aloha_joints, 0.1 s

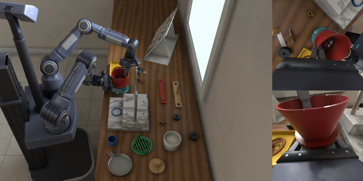R joints -47 70 4 104 -115 76 -28, 492 86 34, 93 -15 -34, -15 -99 0, 99. L joints 0 50 28 67 -32 85 -43, 539 101 116, -18 -6 -98, -94 -26 19, 5. Torso joints 410. Base. Camera 201 -1245 1396, 20 66 -72, 96 -26 3
[0.008, 0.879, 0.484, 1.170, -0.566, 1.483, -0.751, 0.04, -0.812, 1.221, 0.076, 1.821, -2.010, 1.320, -0.486, 0.90, 0.410, 0.000, 0.000, 0.000]

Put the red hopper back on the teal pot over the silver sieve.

[-0.041, 0.936, 0.531, 1.122, -0.657, 1.551, -1.088, 0.00, -0.810, 1.219, 0.075, 1.825, -2.017, 1.316, -0.483, 0.77, 0.410, 0.000, 0.000, 0.000]
